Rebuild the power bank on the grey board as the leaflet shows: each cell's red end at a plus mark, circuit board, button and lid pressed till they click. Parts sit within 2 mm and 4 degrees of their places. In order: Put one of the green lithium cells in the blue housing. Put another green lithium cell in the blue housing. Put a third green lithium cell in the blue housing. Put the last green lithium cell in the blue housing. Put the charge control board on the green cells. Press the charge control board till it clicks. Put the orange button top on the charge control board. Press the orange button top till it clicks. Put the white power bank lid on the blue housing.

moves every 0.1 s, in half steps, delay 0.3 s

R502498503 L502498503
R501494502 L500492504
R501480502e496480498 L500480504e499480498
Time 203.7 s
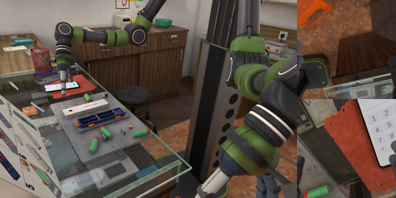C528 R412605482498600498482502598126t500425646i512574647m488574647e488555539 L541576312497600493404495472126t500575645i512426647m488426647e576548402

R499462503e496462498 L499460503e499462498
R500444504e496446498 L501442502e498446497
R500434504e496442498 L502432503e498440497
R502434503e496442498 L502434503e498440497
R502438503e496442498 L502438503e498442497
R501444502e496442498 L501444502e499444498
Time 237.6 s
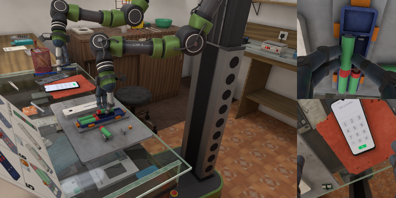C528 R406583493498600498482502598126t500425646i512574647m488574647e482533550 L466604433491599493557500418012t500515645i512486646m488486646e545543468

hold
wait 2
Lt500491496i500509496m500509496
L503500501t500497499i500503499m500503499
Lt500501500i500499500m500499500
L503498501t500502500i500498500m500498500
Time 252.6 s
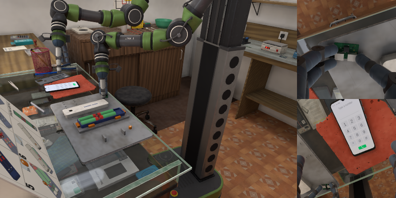C528 R406583493498600498482502598126t500425646i512574647m488574647e482533550 L455610478500600500519500402027t500522645i512479647m488478647e537539482

L532454464506444555500
L539458453514426569500
L543468448524410570500
L540478447535400561500
L533486451545392543500
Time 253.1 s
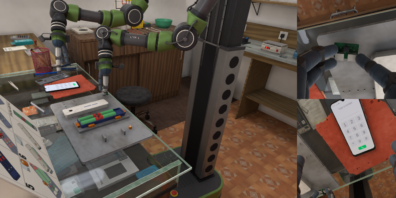C528 R406583494498600498482502598126t500425646i512574647m488574647e482533550 L457604475485599499534504406027t500522645i512479646m488478647e546543480

L528492457552390527500
L524496462558388514500
L523498465559388508500
L523498465560390506500
L523498465561390504500
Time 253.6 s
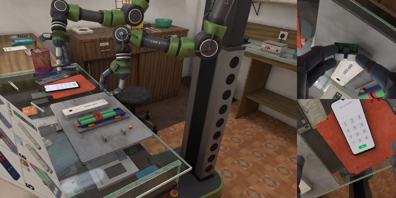C528 R407583493498600498482502598126t500425646i512574647m488574647e482533550 L463600465449586496577543453027t500522645i512479646m488478647e564549475

L524498466562390506500
L524498466562388509500
L524498466560388510500
L523498465560388510500
L525500464560388506500
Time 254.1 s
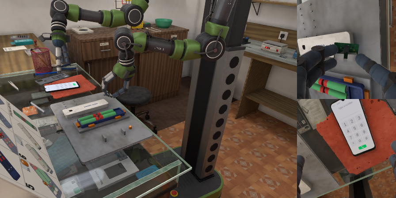C528 R406583493498600498482502598126t500425646i512574647m488574647e482533550 L467599458449586492577550539027t500522645i512479646m488478647e567549472

L525498461560388498500
L525498457556390484500
L526496451553394468500
L525498449545402451500
L523498450537412442500
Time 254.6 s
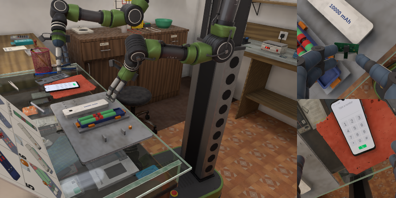C528 R406583493498600498482502598126t500425646i512574647m488574647e482533550 L472599450453587489517522596027t500522645i512479646m488478647e575550473

L519504458526430444500
L514510473516452457500
L509512485509472473500
hold
hold
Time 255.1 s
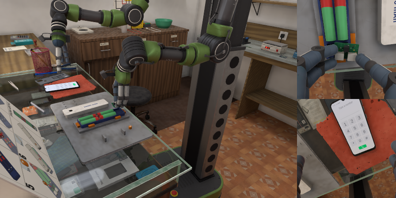C528 R406583493498600498482502598126t500425646i512574647m488574647e482533550 L477600440488599496453498588027t500522645i512479646m488478647e568549468

hold
hold
hold
L503504501
L506510501499502503500t500496499i500504499m500504499
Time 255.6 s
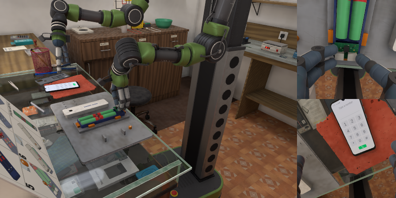C528 R407583493498600498482502598126t500425646i512574647m488574647e482533550 L479601439500600500443500582027t500522645i512479646m488478647e565549466

L506512501i500503499m500503499
L506512501t500497499
L504508502
L503506501i500502499
Lm500502500
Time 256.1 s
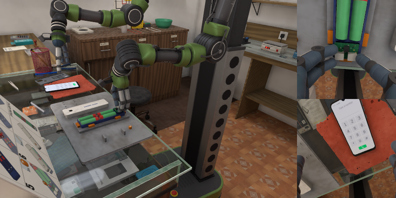C528 R406583493498600498482502598126t500425646i512574647m488574647e482533550 L479603439500600500443500582027t500522645i512479646m488478647e565549466

Li500502500
L501500502
Lt500498499m500503499
hold
Lt500498500
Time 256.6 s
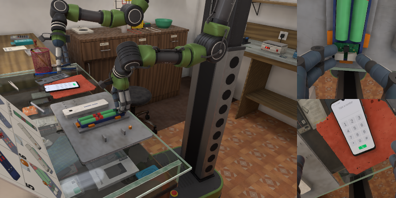C528 R406583493498600498482502598126t500425646i512574647m488574647e482533550 L479604438499600500443500582028t500523645i512478646m488477647e565549466

hold
L502498503
hold
hold
hold
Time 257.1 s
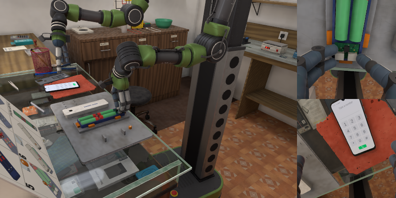C528 R406583493498600498482502598126t500425646i512574647m488574647e482533550 L479604439499600500443500582028t500523645i512479647m488478647e565549466

Li500501500m500502500
Lt500499500m500501500
Lt500501500i500499500m500499500
Lt500503500i500498500m500498500
Lt500504500i500496500m500496500
hold
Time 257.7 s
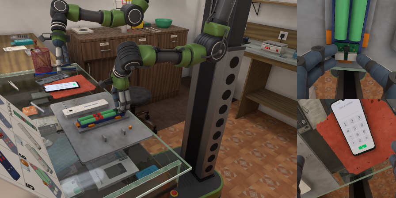C528 R406583493498600498482502598126t500425646i512574647m488574647e482533550 L479604439499600500443500582028t500523646i512479647m488477647e565549466

Li500497500
hold
hold
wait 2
L503496501
L503492501
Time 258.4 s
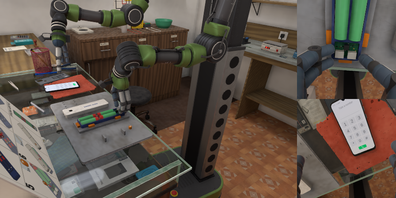C528 R406583493498600498482502598126t500425646i512574647m488574647e482533550 L479604439499600500443500582037t500528646i512474647m488473647e565549466

L503488501
L501486502
L501488502
hold
hold
hold
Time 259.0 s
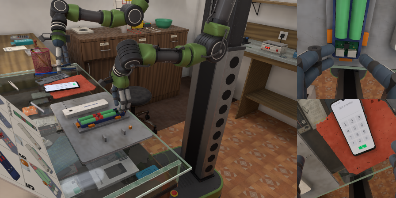C528 R406583493498600498482502598126t500425646i512574647m488574647e482533550 L479603439499600500443500582037t500528646i512474647m488473647e566549466

hold
L506498494
L510498487
L517500473
L520504467
L518508468499500498500
L512514478
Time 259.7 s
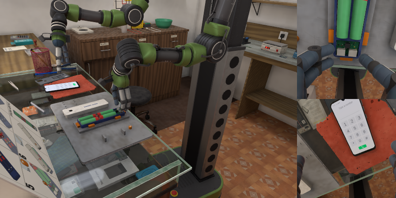C528 R406583493498600498482502598126t500425646i512574647m488574647e482533550 L479602438499600500443500582037t500528646i512474647m488473647e566549466

L506516491
L503516498
L503520501
L503522498
L503522498
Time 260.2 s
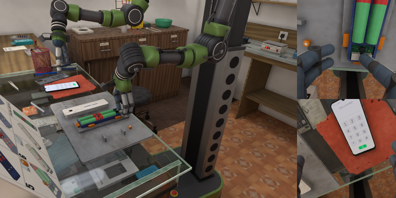C528 R406583493498600498482502598126t500425646i512574647m488574647e482533550 L482604433500600500443500582037t500528646i512474647m488473647e565549465

hold
hold
hold
L503510498t500494501i500506500m500506500
L503500498t500491501
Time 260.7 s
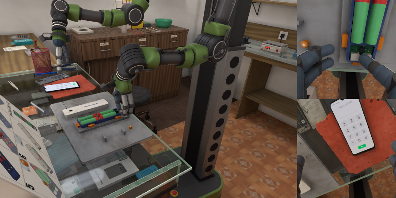C528 R407583494498600498482502598126t500425646i512574647m488574647e482533550 L482604433498600501444499583036t500527644i512474647m488473647e565548465

L503490498i500506500m500506500
L505482497496498498500t500495500i500506500m500506500
L504474500497498502500i500501500m500502500
L507470500495498510500t500494498i500505498m500506498
L513476499486498527500t500488496i500509497m500509497
